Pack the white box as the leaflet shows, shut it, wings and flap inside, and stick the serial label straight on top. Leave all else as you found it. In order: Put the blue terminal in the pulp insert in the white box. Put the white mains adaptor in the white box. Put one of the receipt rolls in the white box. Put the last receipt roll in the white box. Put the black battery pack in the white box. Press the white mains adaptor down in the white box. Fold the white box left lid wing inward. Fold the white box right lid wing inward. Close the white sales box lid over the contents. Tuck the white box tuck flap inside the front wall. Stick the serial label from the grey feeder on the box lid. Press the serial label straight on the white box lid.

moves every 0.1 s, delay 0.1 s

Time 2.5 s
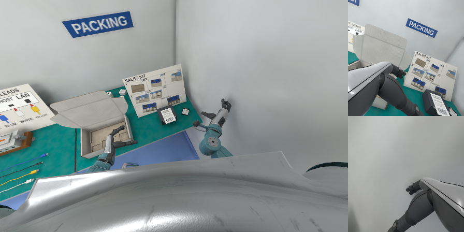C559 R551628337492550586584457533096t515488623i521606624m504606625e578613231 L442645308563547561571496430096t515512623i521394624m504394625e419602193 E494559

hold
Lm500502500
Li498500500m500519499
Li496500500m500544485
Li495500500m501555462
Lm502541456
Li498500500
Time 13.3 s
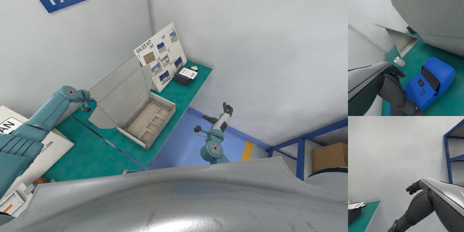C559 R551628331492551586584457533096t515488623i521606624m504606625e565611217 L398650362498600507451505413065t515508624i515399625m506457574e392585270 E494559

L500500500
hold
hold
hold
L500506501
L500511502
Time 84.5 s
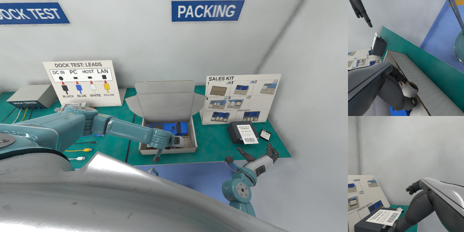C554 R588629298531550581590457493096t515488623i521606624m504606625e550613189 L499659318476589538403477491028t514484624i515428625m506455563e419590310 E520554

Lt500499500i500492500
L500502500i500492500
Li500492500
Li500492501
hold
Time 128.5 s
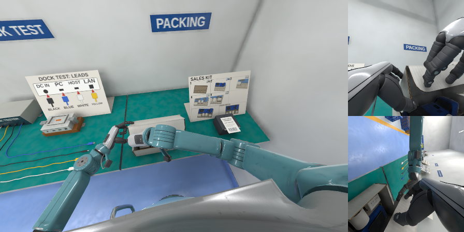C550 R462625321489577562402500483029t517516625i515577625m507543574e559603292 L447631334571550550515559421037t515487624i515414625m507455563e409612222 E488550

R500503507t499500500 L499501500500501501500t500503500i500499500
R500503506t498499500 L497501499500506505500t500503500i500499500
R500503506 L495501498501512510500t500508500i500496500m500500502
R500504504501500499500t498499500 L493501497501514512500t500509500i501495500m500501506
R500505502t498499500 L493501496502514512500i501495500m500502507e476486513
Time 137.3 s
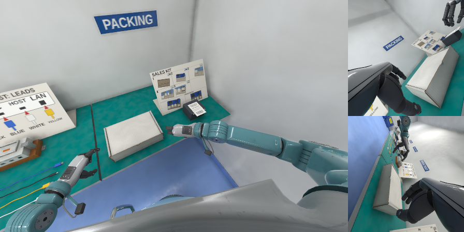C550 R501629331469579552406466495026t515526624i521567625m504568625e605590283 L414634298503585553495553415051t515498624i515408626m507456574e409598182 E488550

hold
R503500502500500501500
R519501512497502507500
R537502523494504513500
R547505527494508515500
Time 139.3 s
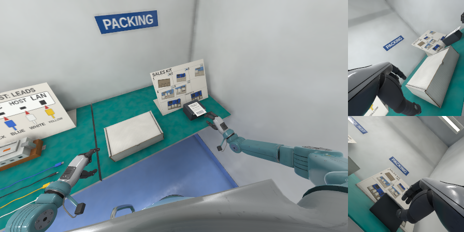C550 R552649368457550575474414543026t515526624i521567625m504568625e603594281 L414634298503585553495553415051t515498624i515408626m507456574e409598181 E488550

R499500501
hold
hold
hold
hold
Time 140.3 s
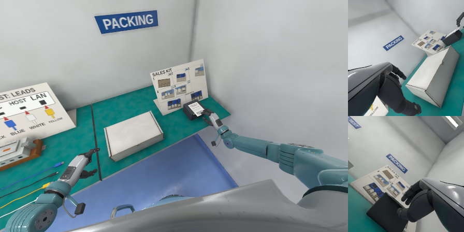C550 R548649375457550575476413544019t516530624i521563625m504564625e596596285 L414634298503585553495553415051t515498624i515408626m507456574e409598181 E488550

R493499512t499500500i500499500m500500501
R496499508t500505499i500496499m500497500
Rt501510497i500493498m500496498
Rt500501500i500501500m500499499
Rt500503500i500499500m500498500
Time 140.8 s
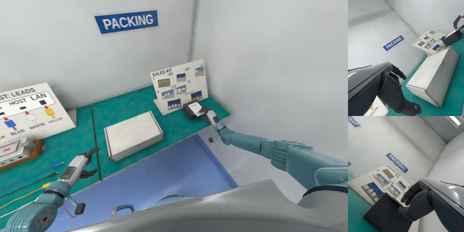C550 R546649379457550575476413544007t516537622i521558624m504562624e593597287 L414634298503585553495553415051t515498624i515408626m507456574e409598182 E488550

Rt499495501i500504501m500502501
Rt499497501i500501501m500500501
Rt500501501i500498501m500496500
Rt500502501i500497501m500496500
Rt500503500i500495500m500495500
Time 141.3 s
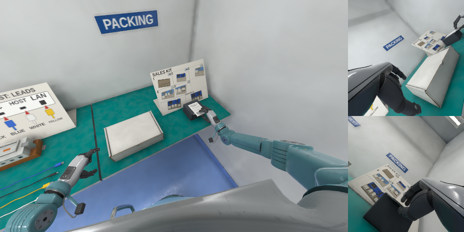C550 R546649379457550575476413544009t515535624i521559626m504559625e593596287 L414634298503585553495553415051t515498624i515408626m507456574e409598182 E488550

Rt500504500i500495500m500496500
Rt500504500i500494500m500495500
Ri500495500m500495500
Rt500504500i500499499m500495500
Rt500502500i500498499m500499500
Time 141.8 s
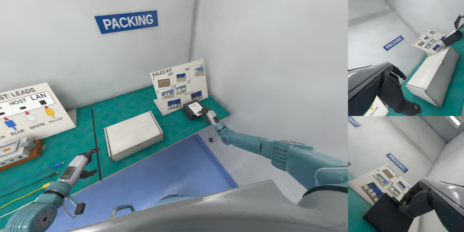C550 R546649379457550575476413544001t515538625i521554626m504554626e593596287 L414634298503585553495553415051t515498624i515408626m507456574e409598182 E488550

Rt500506498i499494498m500499499
Rt501510496i499491498m500497498
Rt501513495i499489496m500495497
hold
hold
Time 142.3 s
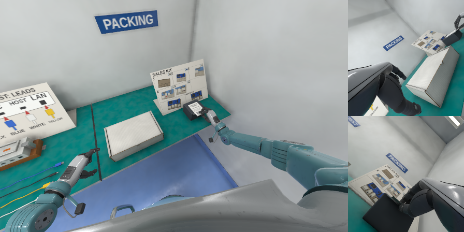C550 R546649379457549576477413544000t515540624i521553626m504554625e593596287 L414634298503585553495553415051t515498624i515408626m507456574e409598182 E488550

hold
R502500497
R504498493
R506496489
R508494486
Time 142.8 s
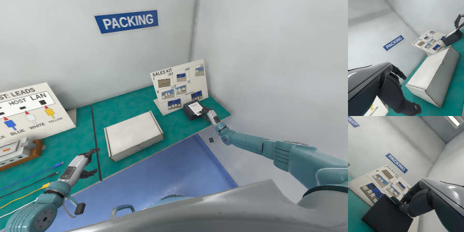C550 R547648377457550575477413544000t515541624i521552626m504553625e595596286 L414635298503585553495553415051t515498624i515408626m507456574e410598181 E488550

R507489488
R505486490
R505482491
R505479491
R504475493e520484495
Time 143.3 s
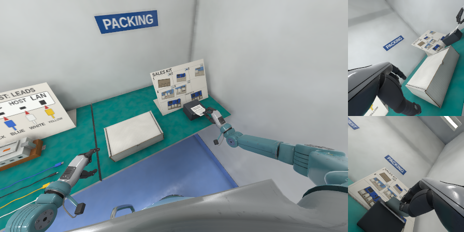C550 R550640371457550575476413544000t515541624i521551625m504553624e605592281 L414634298503585553495553415051t515498624i515408626m507456574e409598181 E488550

R502473496e518483497
R501471498
R501472498
R501482499
hold
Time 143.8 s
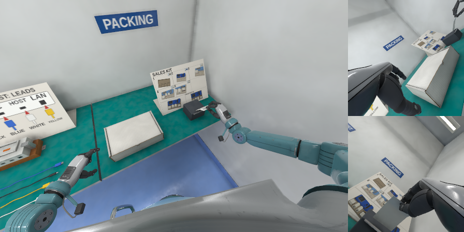C550 R551626369457550575476413544000t515541624i521551625m504553624e615582278 L414634298503585553495553415051t515498624i515408626m507456574e409598182 E488550

hold
hold
hold
R479496496498500499500t501509497i499493497m501497499
R458492492496500499500t501507497i499494497m501498499
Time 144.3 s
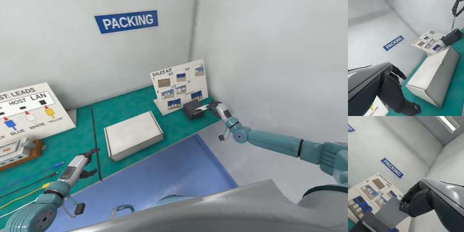C550 R550626369458550575476414544000t515541624i521551625m504553624e615582278 L414634298503585553495553415051t515498624i515408626m507456574e409598181 E488550

R448490490496500499500t501506498i500495498
R447490490497499498500t501505498m500499499e483516505
R448491490497499498500i500496499e480515508
R447491490497499499500t500504499i499497499m500499500e476517510
R447492490498500499500e473518511
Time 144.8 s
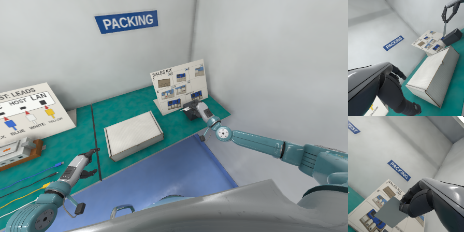C550 R519621364458557571474418550000t515540624i521551625m504553624e605592281 L414635298503585553495553415051t515498624i515408626m507456574e409598182 E488550

R447493490498500499500e470516513
R447494490498500499500
R447495489498500499500
R447497488498500498500
R447498487
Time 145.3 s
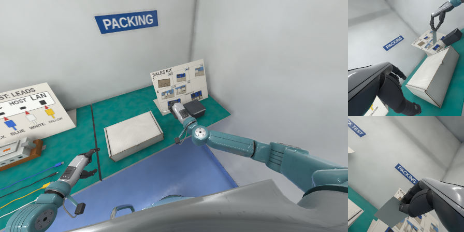C550 R494618359459560569473420553000t515540624i521551625m505553625e590599286 L414634298503585553495553415051t515498624i515408626m507456574e409598182 E488550

R447499487498500499500
R447500487
R448501487499500499500
R448502486
R447502486499500499500
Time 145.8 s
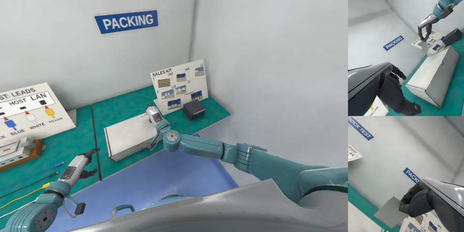C550 R465618352461562568471422555000t515540624i521551625m505553625e565605289 L414634298503585553495553415051t515498624i515408626m507456574e409598181 E488550

R448503487499500499500
R454503488499500499500
R462503490499500499500e463491500
R478502494e479491504
hold
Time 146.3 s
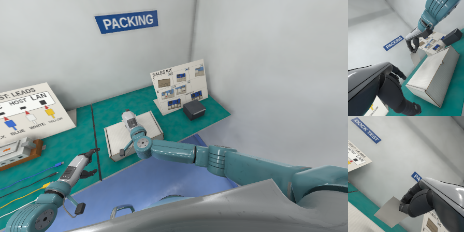C550 R441620346462564567470423556000t515540624i521551625m505553625e540604287 L414635298503585553495553415051t515498624i515408626m507456574e409598182 E488550

hold
Ri500498499
hold
hold
R501505499499501500500t501504499
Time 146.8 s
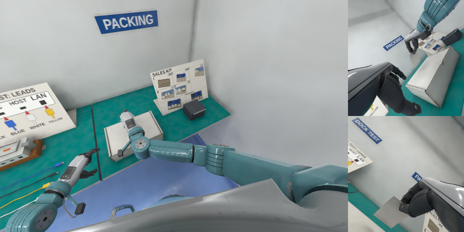C550 R440620346462564567470423556000t515540624i521552625m505553625e539603288 L414635298503585553495553415051t515498624i515408626m507456574e409598182 E488550

R501511498e499500500
R501513497499502501500e498499501
R501512497499502502500e498499501
R501513498e498499501
R501513499e498498502
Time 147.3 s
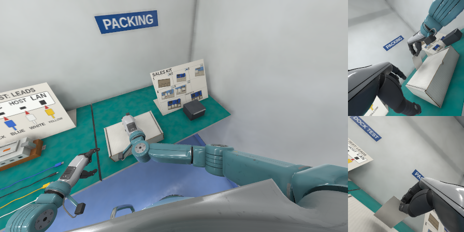C550 R441625345462564567473424559000t515540624i521552625m505553625e538603288 L414634298503585553495553415051t515498624i515408626m507456574e409598182 E488550

R502512497e500497503
R504512493e501497504
R506514490e503499504
R506514489e503502500
R505514491e502504496
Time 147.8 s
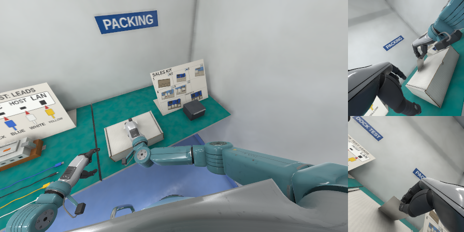C550 R443633341462564567473424558000t515540624i521552625m505553625e539602289 L414635298503585553495553415051t515498624i515408626m507456574e409598182 E488550

R504514492e501504494
R503510495
hold
hold
hold
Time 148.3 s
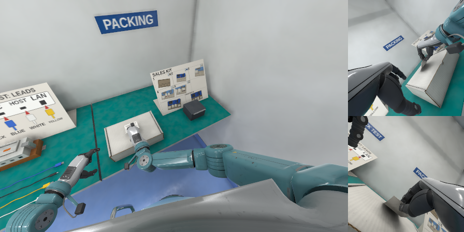C550 R444637339462564567473424559000t515540624i521552625m505553625e539604288 L414635298503585553495553415051t515498624i515408626m507456574e409598182 E488550

hold
R500505498
R501510497500501500500
R501511497499501499500
R501510498498500499500
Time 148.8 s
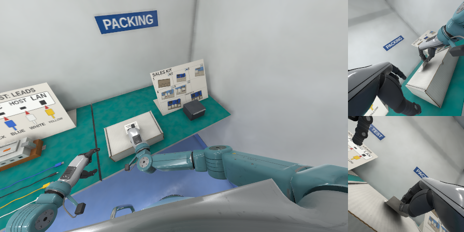C550 R445640338463565567473424559000t515540624i521552625m505553625e538604287 L414635298503585553495553415051t515498624i515408626m507456574e409598182 E488550

R500509499497500498500
R500507500497500498500
R500504500498500499500
hold
hold
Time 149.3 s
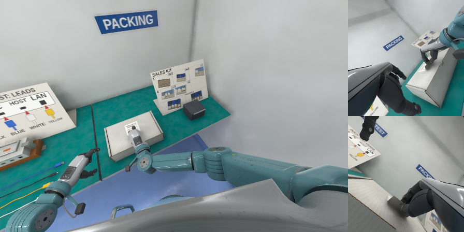C550 R445644338465568564471427562000t515540624i521552625m505553625e538605286 L414635298503585553495553415051t515498624i515408626m507456574e409598182 E488550

hold
Rt501502500i500499500m500499500
Rt501500500i500499500m500499500
Rt500499500i500501500m500501500
Rt500498500i500502500m500502500
Rt500498500i500503500m500503500
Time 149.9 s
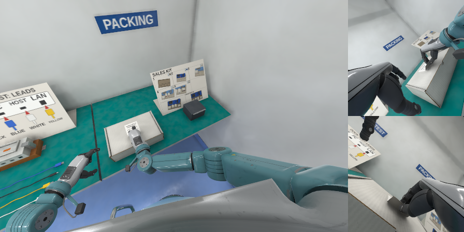C550 R445644338465568564471427562000t515539624i521553625m505553625e538605286 L414635298503585553495553415051t515498624i515408626m507456574e409598182 E488550

Rt500497500i500504500m500504500
Rt500493500i500507500m500506500
Rt500492500
Rt500492500
hold
